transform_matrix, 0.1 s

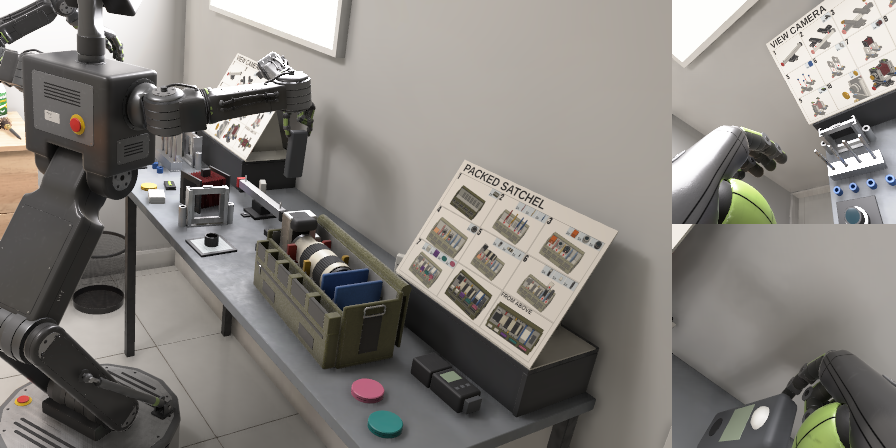R 592 -258 247, -7 -12 -99, 86 -51 0, 34, tips 15 13 124, 15 79 126, 6 45 63, -10 43 56, -22 42 51. L 422 356 363, 17 -3 -99, -97 16 -17, 80, tips 15 1 124, 21 -94 126, 4 -95 125, -13 -95 122, -28 -95 107. Base. Camera -1203 -1298 814, 83 41 -38, 48 -87 12
right matrix: 0.503 0.862 -0.071 0.592 0.853 -0.508 -0.121 -0.258 -0.140 0.000 -0.990 0.247; gripper: 0.034; thumb: 0.015 0.013 0.124; index: 0.015 0.079 0.126; middle: 0.006 0.045 0.063; ring: -0.010 0.043 0.056; little: -0.022 0.042 0.051
left matrix: -0.161 -0.973 0.165 0.422 -0.987 0.158 -0.031 0.356 0.004 -0.168 -0.986 0.363; gripper: 0.080; thumb: 0.015 0.001 0.124; index: 0.021 -0.094 0.126; middle: 0.004 -0.095 0.125; ring: -0.013 -0.095 0.122; little: -0.028 -0.095 0.107
base: 0.000 0.000 0.000

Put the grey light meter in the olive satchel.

right matrix: 0.495 0.866 -0.071 0.591 0.857 -0.500 -0.122 -0.258 -0.141 0.000 -0.990 0.249; gripper: 0.019; thumb: 0.017 0.026 0.123; index: 0.016 0.066 0.124; ring: -0.011 0.043 0.056; little: -0.021 0.042 0.051
left matrix: -0.161 -0.973 0.166 0.422 -0.987 0.158 -0.030 0.356 0.003 -0.168 -0.986 0.363; little: -0.027 -0.096 0.107
